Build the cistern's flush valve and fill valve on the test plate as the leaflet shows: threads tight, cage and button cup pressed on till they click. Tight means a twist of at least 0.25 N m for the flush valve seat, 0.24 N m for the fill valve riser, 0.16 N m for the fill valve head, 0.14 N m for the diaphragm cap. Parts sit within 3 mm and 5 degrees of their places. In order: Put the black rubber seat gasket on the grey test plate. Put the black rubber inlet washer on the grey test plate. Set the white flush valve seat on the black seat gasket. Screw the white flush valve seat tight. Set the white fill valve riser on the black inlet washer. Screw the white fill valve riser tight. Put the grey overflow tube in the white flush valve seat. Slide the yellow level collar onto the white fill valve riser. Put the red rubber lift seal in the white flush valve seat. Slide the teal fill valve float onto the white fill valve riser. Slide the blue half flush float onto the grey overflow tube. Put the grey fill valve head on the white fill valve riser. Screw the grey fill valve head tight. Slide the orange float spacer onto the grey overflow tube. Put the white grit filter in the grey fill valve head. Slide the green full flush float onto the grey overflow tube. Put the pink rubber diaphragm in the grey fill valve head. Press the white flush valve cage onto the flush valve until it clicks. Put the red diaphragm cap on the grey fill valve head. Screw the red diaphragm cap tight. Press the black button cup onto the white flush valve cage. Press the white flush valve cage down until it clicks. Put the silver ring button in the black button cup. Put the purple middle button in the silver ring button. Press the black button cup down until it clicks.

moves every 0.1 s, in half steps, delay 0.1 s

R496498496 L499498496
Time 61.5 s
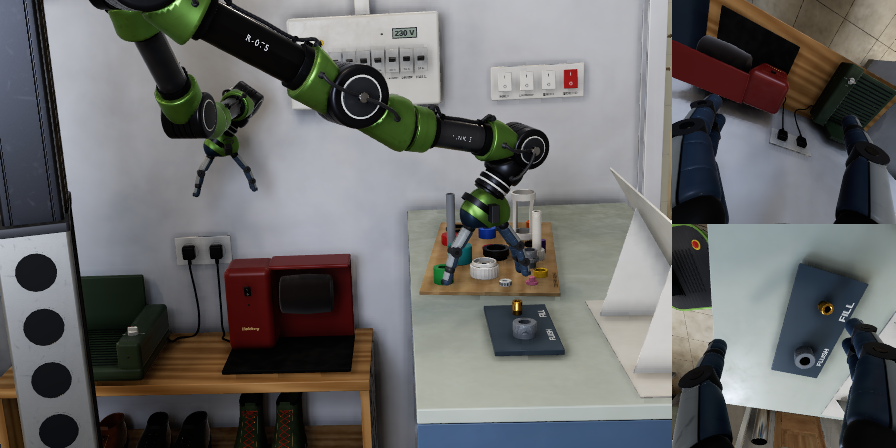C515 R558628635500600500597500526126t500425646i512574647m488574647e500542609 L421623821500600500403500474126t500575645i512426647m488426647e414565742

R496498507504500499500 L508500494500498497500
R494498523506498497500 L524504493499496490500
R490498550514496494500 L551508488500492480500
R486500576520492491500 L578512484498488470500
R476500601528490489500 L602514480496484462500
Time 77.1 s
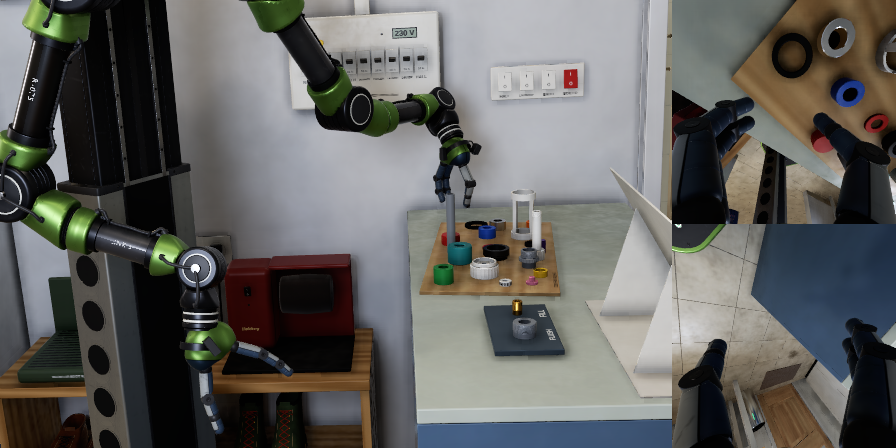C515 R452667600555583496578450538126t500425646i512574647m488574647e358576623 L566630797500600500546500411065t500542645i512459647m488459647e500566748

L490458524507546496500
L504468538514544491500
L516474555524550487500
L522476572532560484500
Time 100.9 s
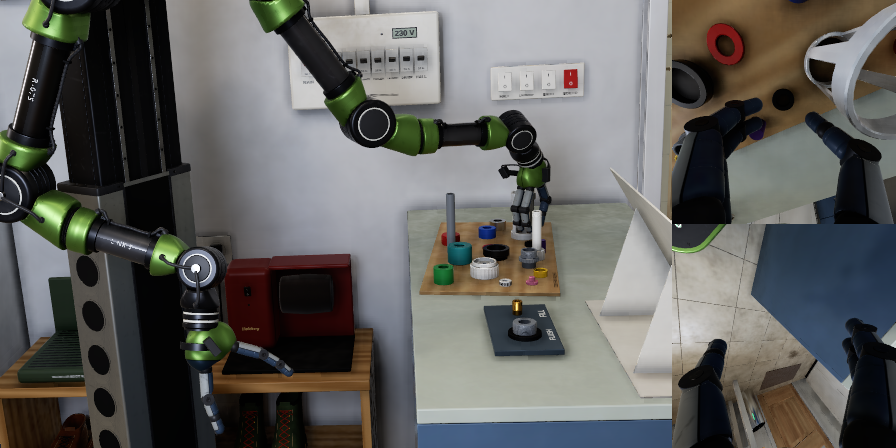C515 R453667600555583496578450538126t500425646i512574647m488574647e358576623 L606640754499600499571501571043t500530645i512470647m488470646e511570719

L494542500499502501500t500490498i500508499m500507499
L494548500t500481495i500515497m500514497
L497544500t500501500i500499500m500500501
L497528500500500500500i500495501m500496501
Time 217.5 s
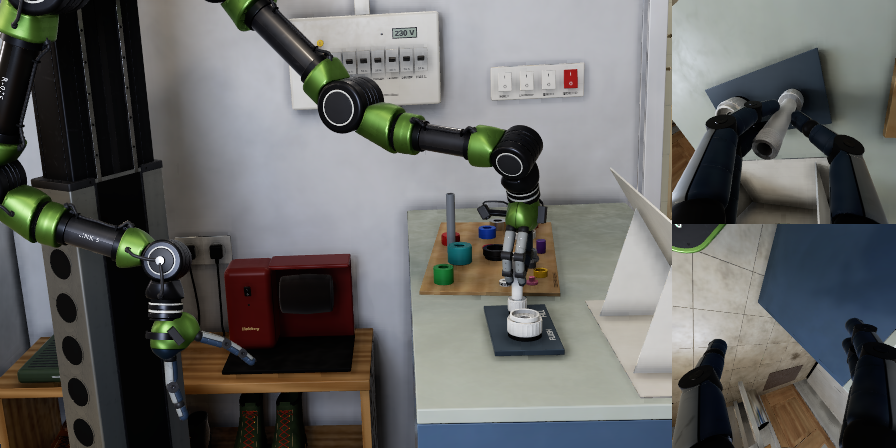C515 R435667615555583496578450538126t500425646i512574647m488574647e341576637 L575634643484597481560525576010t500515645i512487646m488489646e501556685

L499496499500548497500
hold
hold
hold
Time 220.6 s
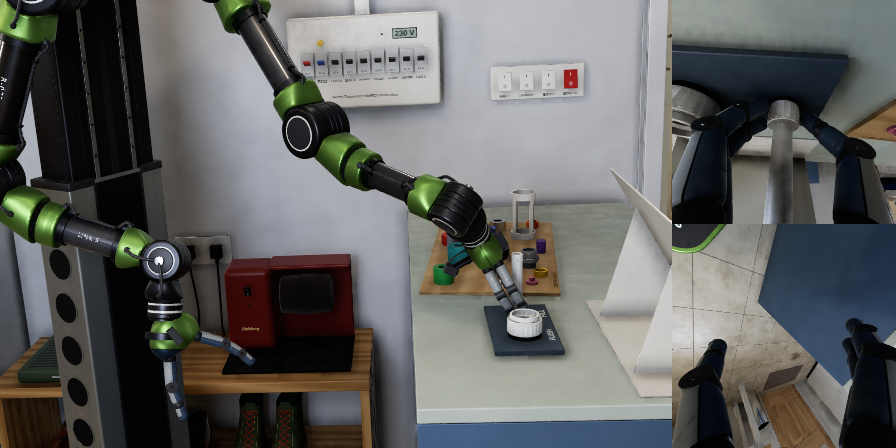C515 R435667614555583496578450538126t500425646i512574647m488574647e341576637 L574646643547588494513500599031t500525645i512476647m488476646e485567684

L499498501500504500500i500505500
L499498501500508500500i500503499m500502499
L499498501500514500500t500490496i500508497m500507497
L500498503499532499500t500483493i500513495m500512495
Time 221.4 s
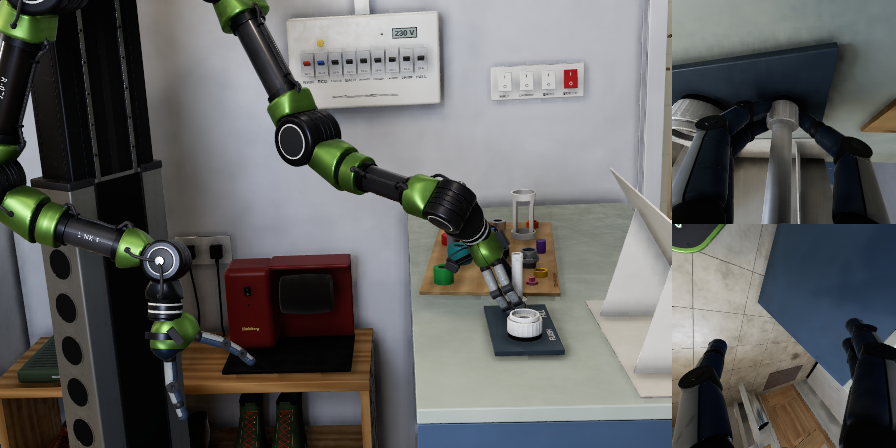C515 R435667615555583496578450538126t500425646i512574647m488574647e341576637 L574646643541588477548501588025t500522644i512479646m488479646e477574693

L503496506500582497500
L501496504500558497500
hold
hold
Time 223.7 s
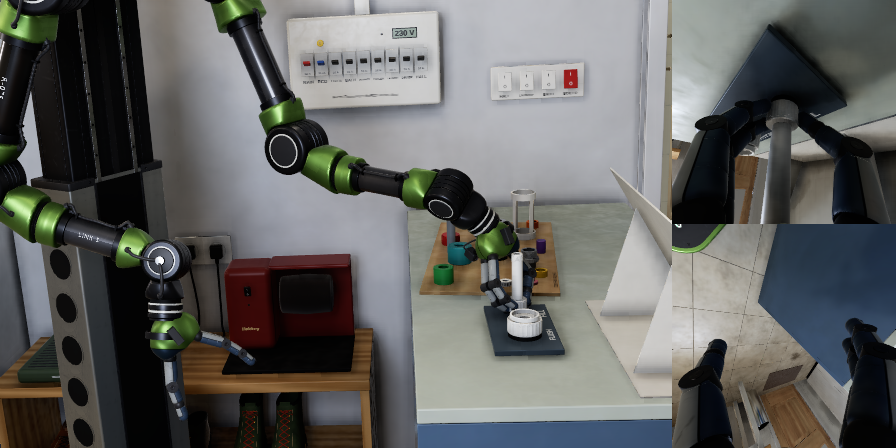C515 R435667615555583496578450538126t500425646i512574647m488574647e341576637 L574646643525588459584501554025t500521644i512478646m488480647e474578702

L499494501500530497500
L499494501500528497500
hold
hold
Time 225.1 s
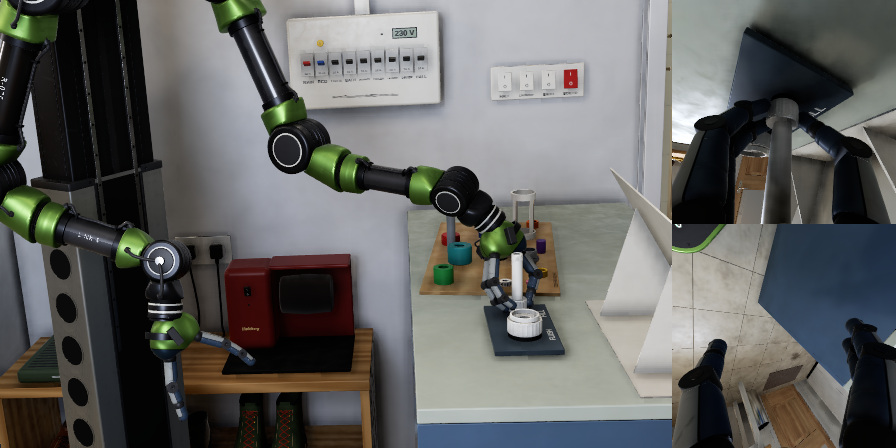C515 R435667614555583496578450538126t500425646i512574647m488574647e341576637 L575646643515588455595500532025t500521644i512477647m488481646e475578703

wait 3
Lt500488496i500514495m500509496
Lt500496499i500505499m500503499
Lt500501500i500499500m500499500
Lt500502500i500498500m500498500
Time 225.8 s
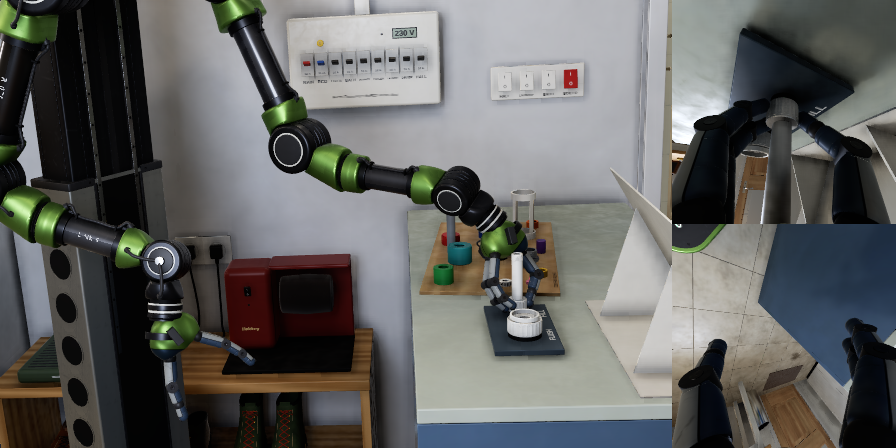C515 R435667614555583496578450538126t500425646i512574647m488574647e341576637 L575646643514588454595500530026t500521644i512476647m488480647e475578703

Lt500503500i500497500m500497500
L496498504500502500500t500504500i500496500m500496500
Lt500508500i500495499m500491499
Lt500506501i500496500
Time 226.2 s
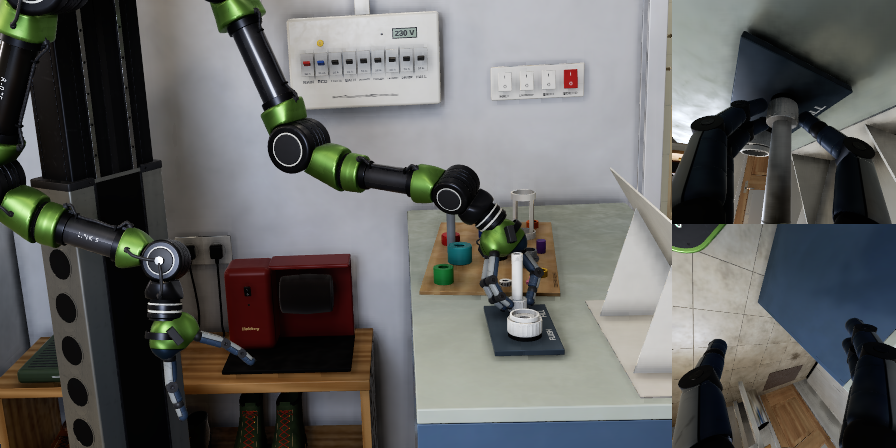C515 R435667615555583496578450538126t500425646i512574647m488574647e341576637 L574645643514588454596500529036t500527645i512472647m488475647e475578704

Lm500495500
Li500499500
Lt500501500
hold
L499496501
L499484501503500500500
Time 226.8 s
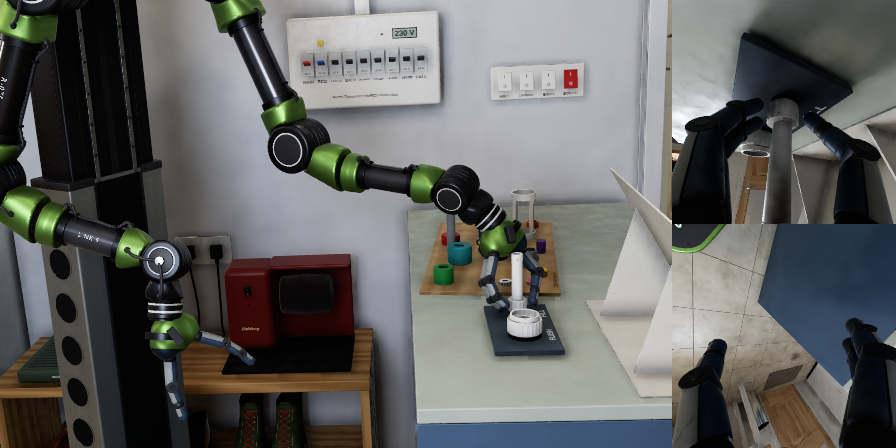C515 R435667615555583496578450538126t500425646i512574647m488574647e341576637 L574645643514588454596500529044t500531645i512470647m488470647e475578704

L499464501504500501500
L499434499508500503500
L499408499511500503500
L499388499516500504500
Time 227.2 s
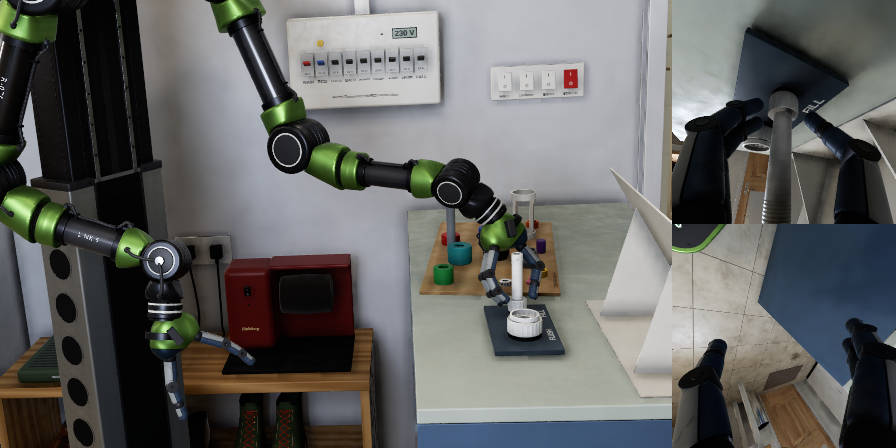C515 R435667615555583496578450538126t500425646i512574647m488574647e341576637 L574639643513589457596500529044t500531645i512470647m488470647e475578703

L497382500517498506500
L497390508516498507500
L494404523513496507500
L490416552513494507500
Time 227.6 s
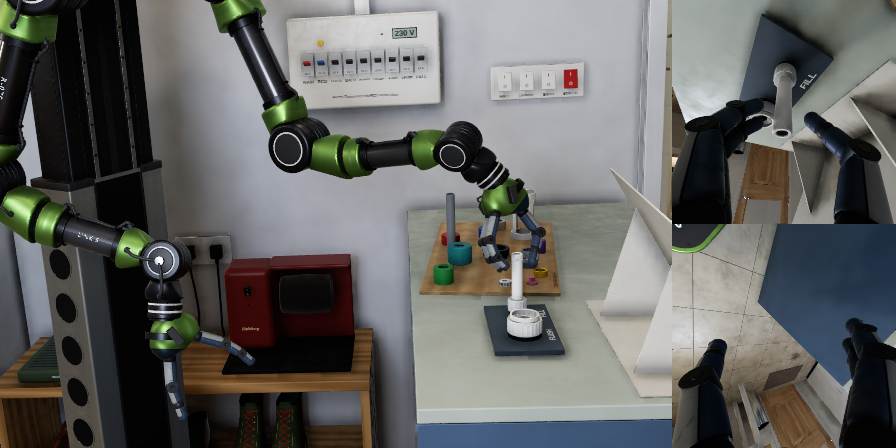C515 R435667615555583496578450538126t500425646i512574647m488574647e341576637 L574622644511593464595500530044t500531645i512470647m488470647e477577702

L486426582516494507500
L481438608517492508500
L479446623520492508500
L478454630520490508500
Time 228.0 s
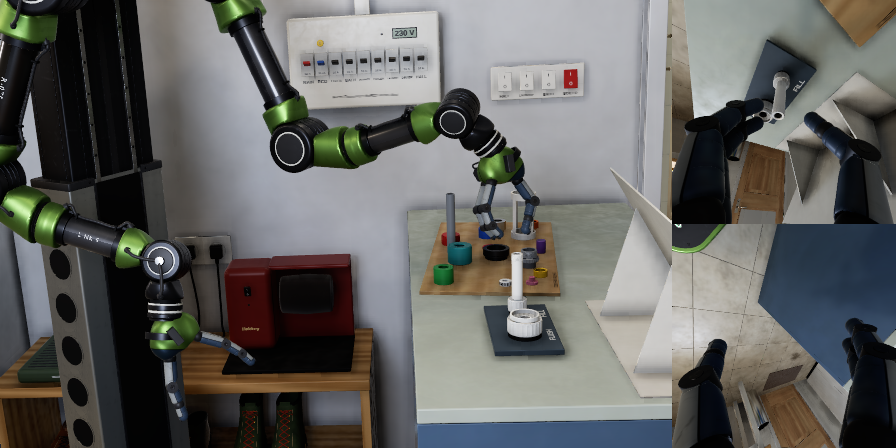C515 R435667615555583496578450538126t500425646i512574647m488574647e341576637 L572611656509596472594501534044t500531645i512470647m488470647e476578705

L476460634520490508500
L478466636520490508500
L477470637520488508500
L478472639521488510500
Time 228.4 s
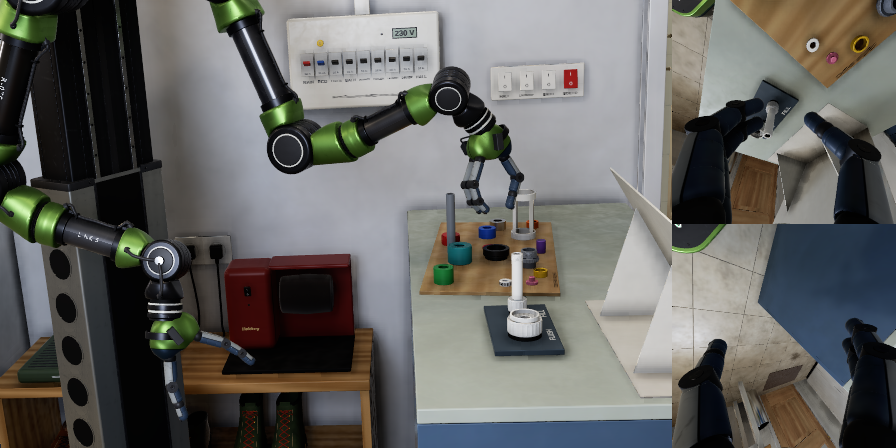C515 R435667615555583496578450538126t500425646i512574647m488574647e341576637 L569605680506599484592501539044t500531645i512470647m488470647e473580710

L477474640520488508500
L477478640520488508500
L477482640520488508500
L477484640517488506500
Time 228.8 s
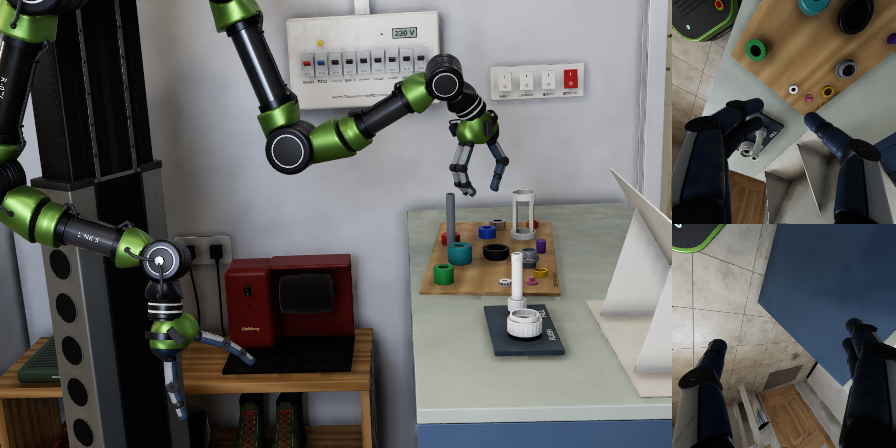C515 R435667615555583496578450538126t500425646i512574647m488574647e341576637 L566601700502600493589501545044t500531645i512470647m488470647e472581714

L477486640513490504500
L475492642507490501500
L475496642504490501500
L477504640503490500500
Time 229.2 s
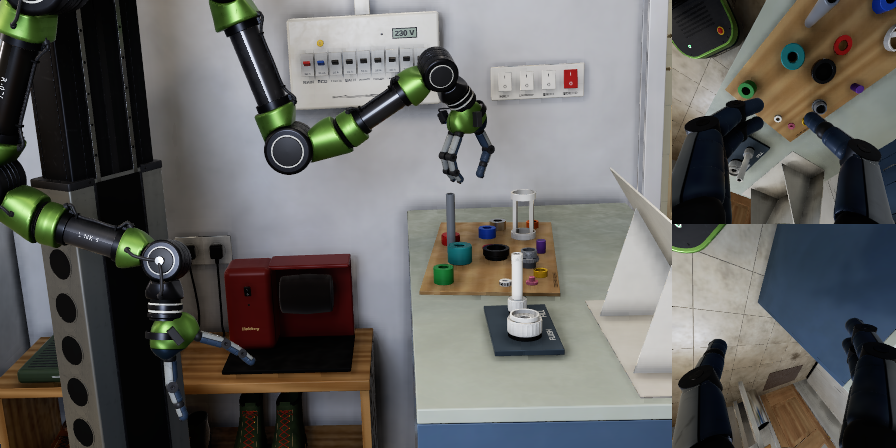C515 R435667615555583496578450538126t500425646i512574647m488574647e341576637 L562600722500600499587500550044t500531645i512470647m488470647e469581719

L477514637501492501500
L479530620500494500500
L482542598
L488550564
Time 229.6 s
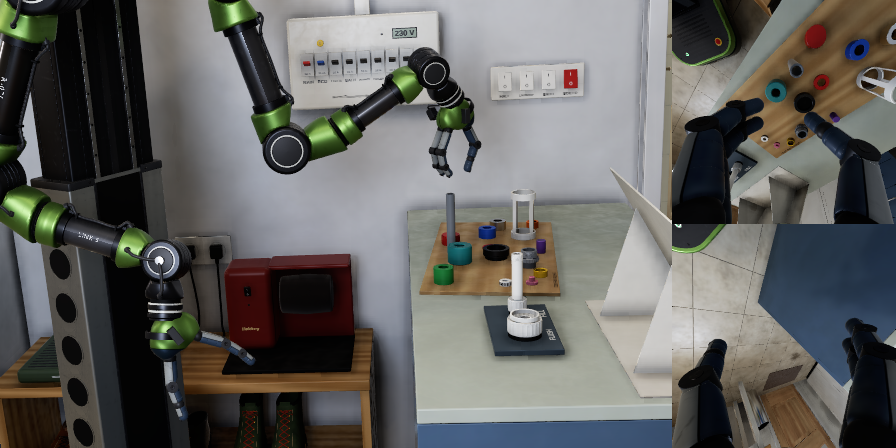C515 R435667615555583496578450538126t500425646i512574647m488574647e341576637 L559603744500600499584501554044t500531645i512470647m488470647e466582724

L492548534501498499500
L494534514
hold
L499506501
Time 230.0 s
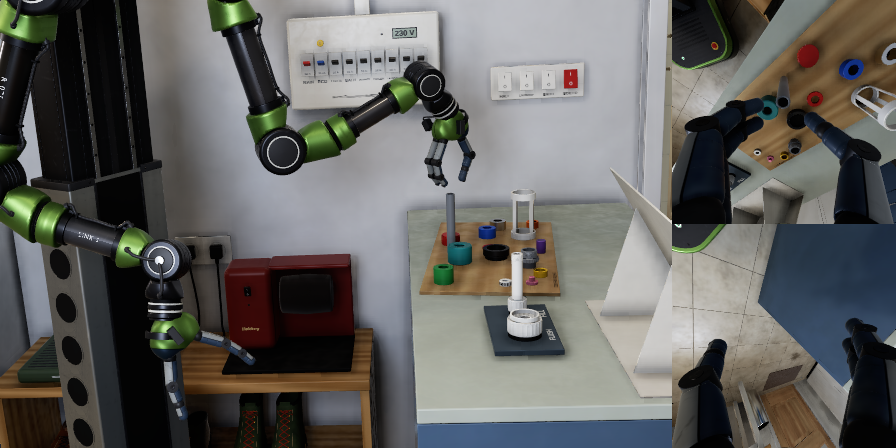C515 R435667615555583496578450538126t500425646i512574647m488574647e341576637 L558609748500600500584500554044t500531645i512470647m488470647e464583724

hold
hold
hold
hold
hold
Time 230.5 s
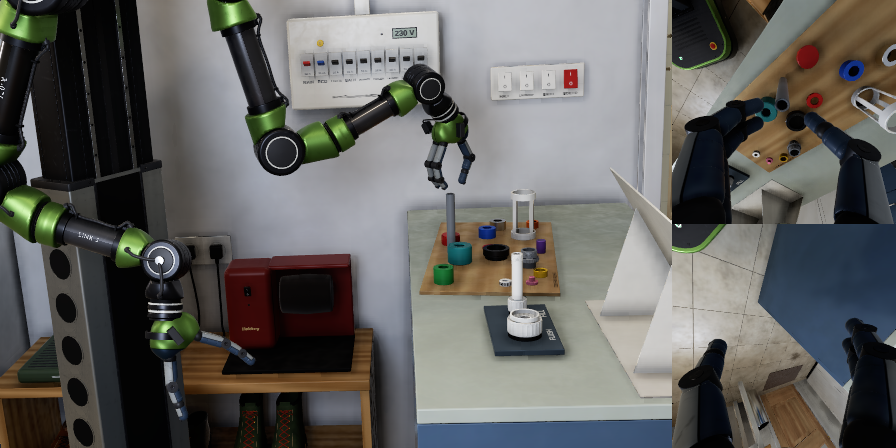C515 R435667615555583496578450538126t500425646i512574647m488574647e341576637 L559610748500600500584500554044t500531645i512470647m488470647e463583724

L499500499
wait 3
L497508500t500496500i500504500m500505500
L496518501t500495500i500505500
L494534500i500505500m500505500
L496544501t500497499m500503499
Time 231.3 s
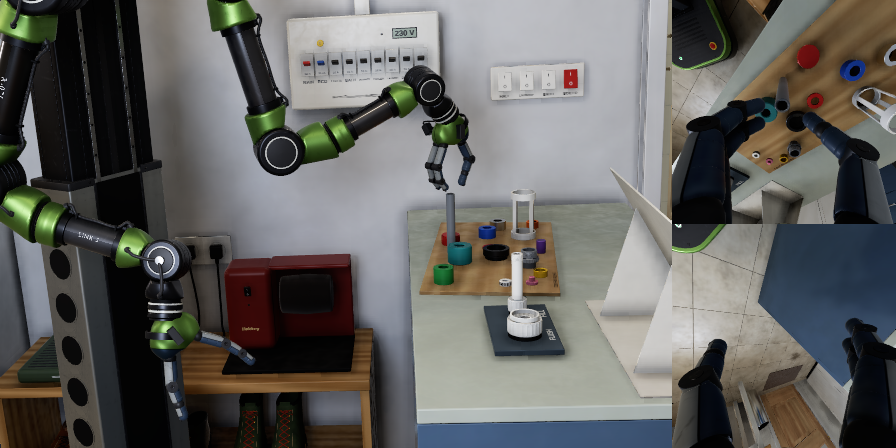C515 R435667615555583496578450538126t500425646i512574647m488574647e341576637 L558613749500600500584500554036t500527645i512474647m488474647e463583724

L496554501t500487496i500510497m500510497
L496556501t500496499i500503499m500504499
L497552500t500489497i500509498m500509498
L497544500t500506503i500496502m500496502
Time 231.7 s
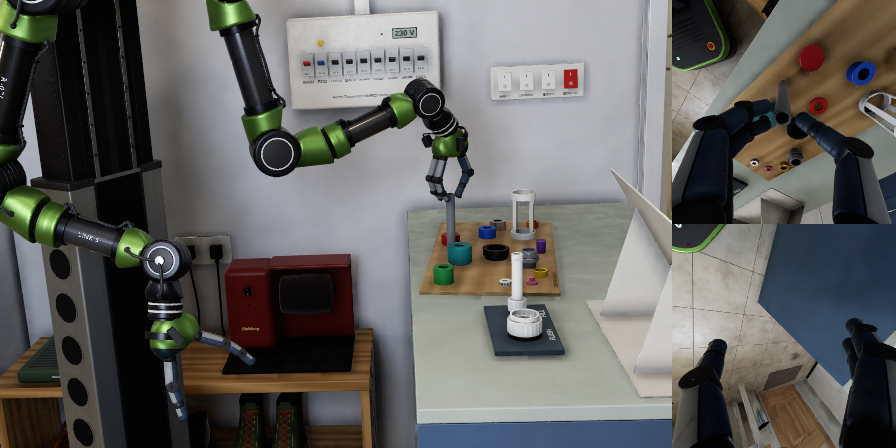C515 R435667615555583496578450538126t500425646i512574647m488574647e341576637 L558620749500600500584500554023t500520643i512480645m488480645e460583724

L497530500t500506502
hold
hold
Li500499500
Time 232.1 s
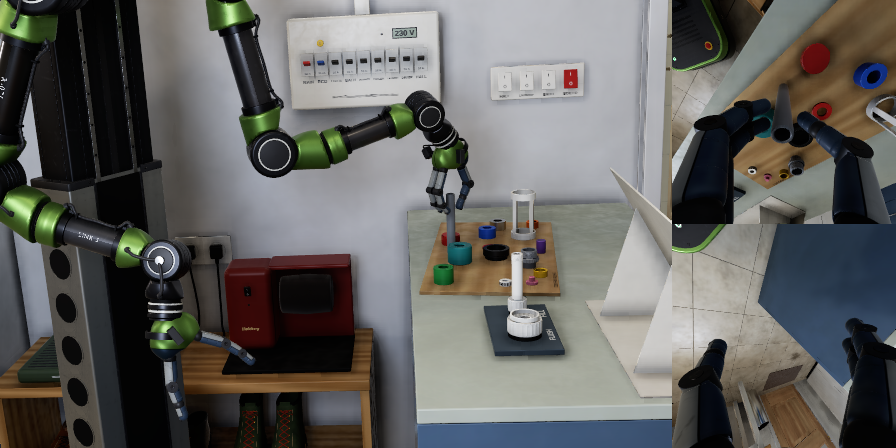C515 R435667615555583496578450538126t500425646i512574647m488574647e341576637 L558625749500600500584500554031t500525645i512476647m488477647e459584723

hold
hold
Lt500496500i500506500m500506500
hold
Lt500496501
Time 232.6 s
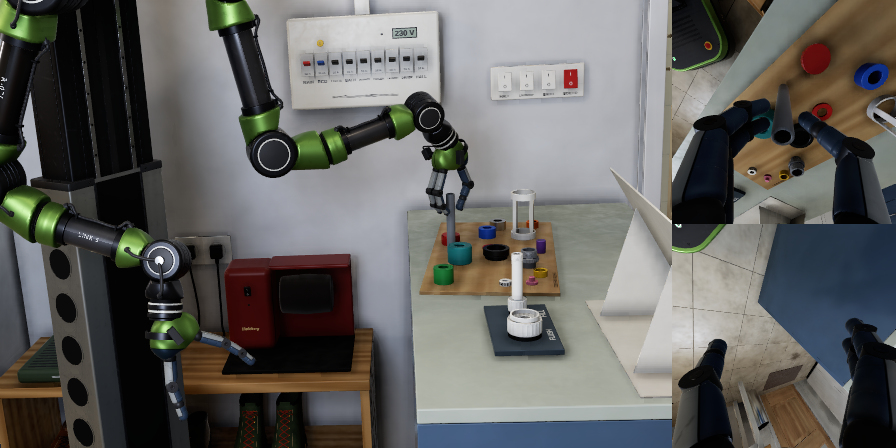C515 R435667615555583496578450538126t500425646i512574647m488574647e341576637 L558625749500600500584500554026t500523645i512479647m488480647e459584723

Lt500496501i500506500m500506500
Lt500495500i500506500m500506500
Lt500494500i500506500m500506500
Lt500494500i500506500m500506500
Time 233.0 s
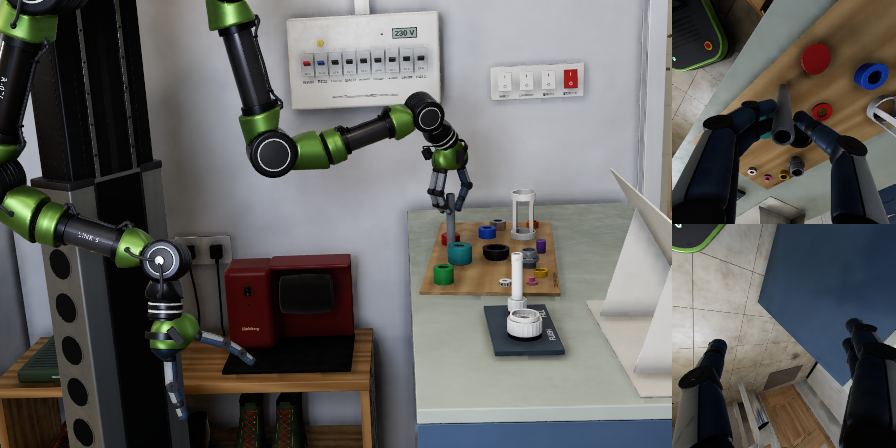C515 R435667615555583496578450538126t500425646i512574647m488574647e341576637 L558625749500600500584500554014t500518646i512486647m488486647e459584723

Lt500497500i500503500m500506500
Lt500500499i500501499m500503499
Lt500494498i500505498m500503498
Lt500490496i500508497m500505497
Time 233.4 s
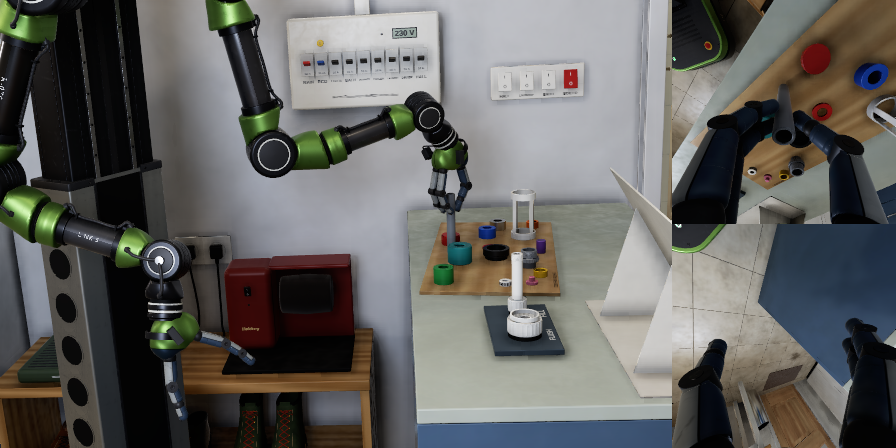C515 R435667615555583496578450538126t500425646i512574647m488574647e341576637 L558625749500600500584500554011t500516646i512487647m488489647e459584723

hold
L497490500
L497472500
L499452499
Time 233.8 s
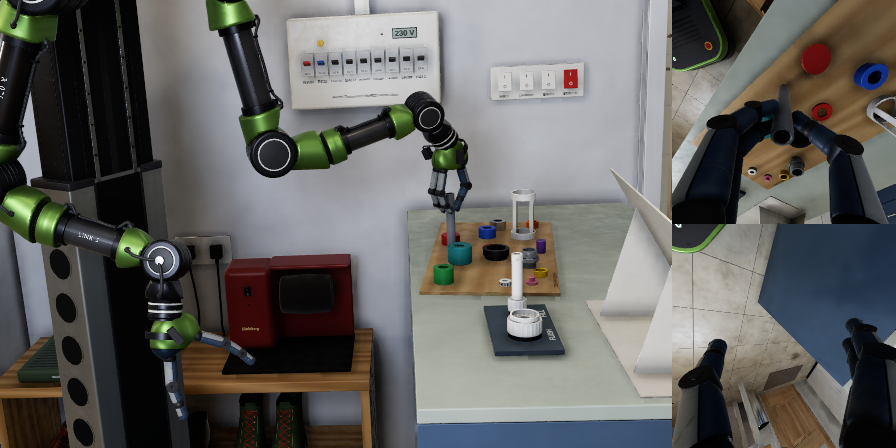C515 R435667615555583496578450538126t500425646i512574647m488574647e341576637 L558624749500600500584500554010t500515645i512487647m488489646e459584723

L499436493
L498428473
L498428442
L498434408
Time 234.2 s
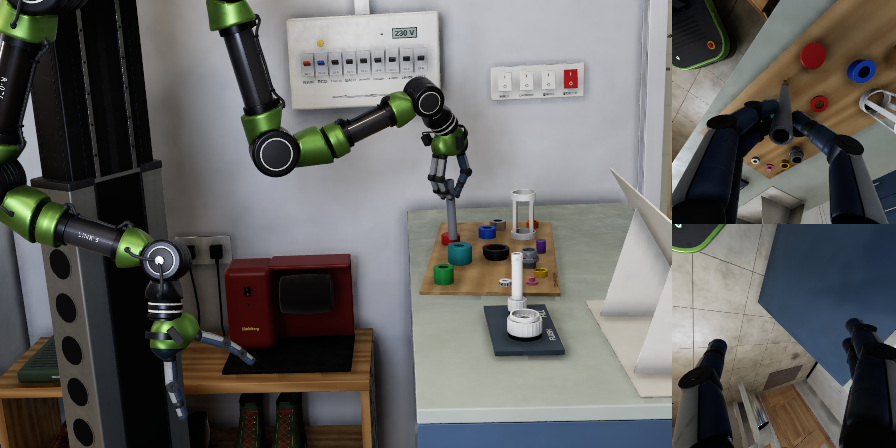C515 R435667615555583496578450538126t500425646i512574647m488574647e341576637 L558614745500600500584500554010t500515645i512486647m488489646e461583723

L500442381
L499452364
L502458356
L502466353t500491497i500510497m500506498
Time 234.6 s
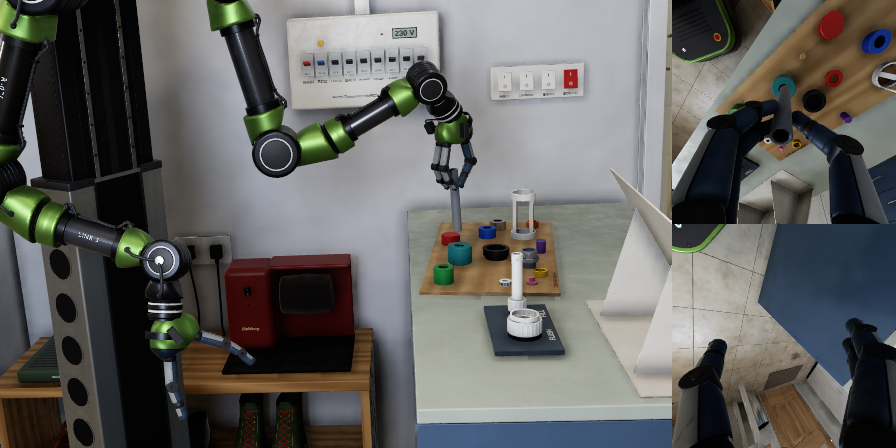C515 R435667615555583496578450538126t500425646i512574647m488574647e341576637 L558606726501600500584499554010t500515645i512486647m488489646e463583720

L504468351499502501500t500490496i500510496
L505472350499504501500
L505476350499506501500
L506478349499508501500m500507497
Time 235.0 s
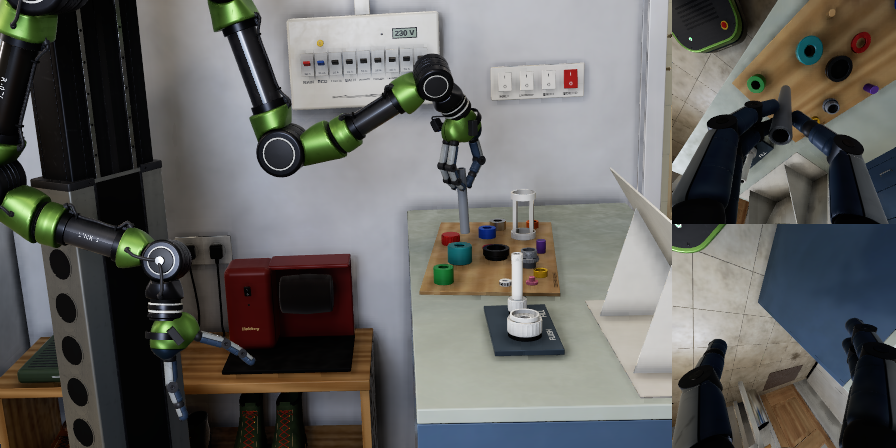C515 R435667615555583496578450538126t500425646i512574647m488574647e341576637 L560602702500600500585500553009t500515645i512487647m488489646e469581714

L506480349500508500500
L509480349500510500500
L509482349500510500500
L512484349499510501500
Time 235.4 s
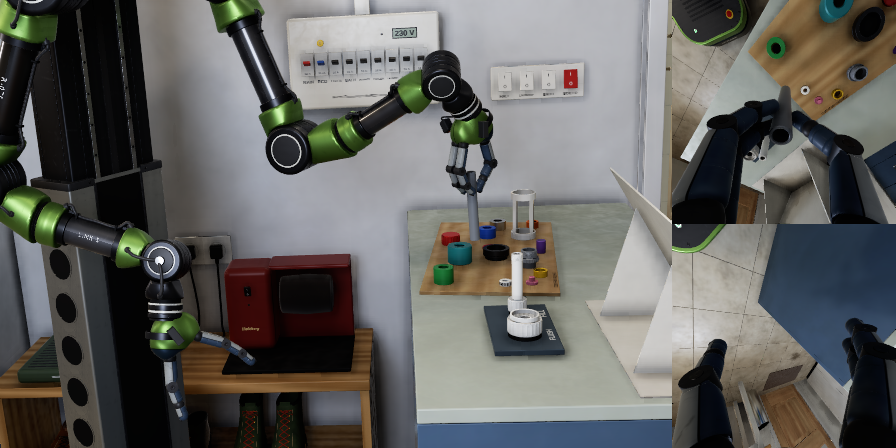C515 R435667615555583496578450538126t500425646i512574647m488574647e341576637 L561599678500600501587500549009t500515645i512487647m488490646e475578705

L514488350497510500500
L516490350497510500500i500511495
L519492350499512499500
L522494350499512499500
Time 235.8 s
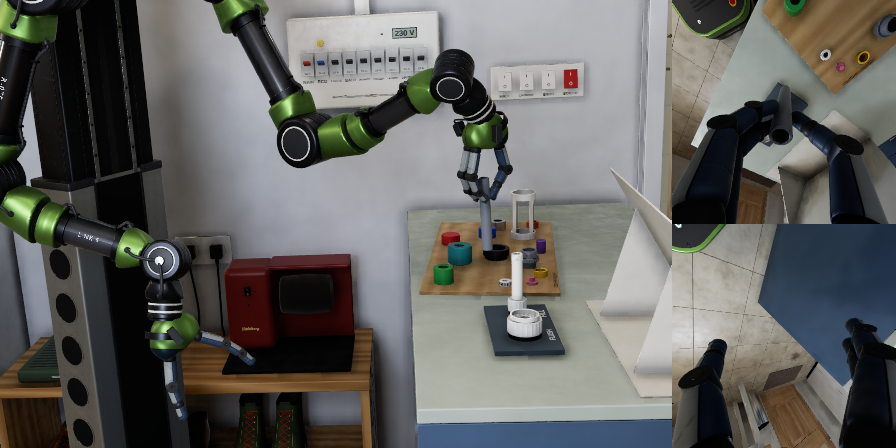C515 R435667615555583496578450538126t500425646i512574647m488574647e341576637 L564598655500600501590500544009t500515645i512487647m488490646e483572693

L522496350499512499500i500511496
L526502351499510499500
L529510354499508499500
L532524363499508499500
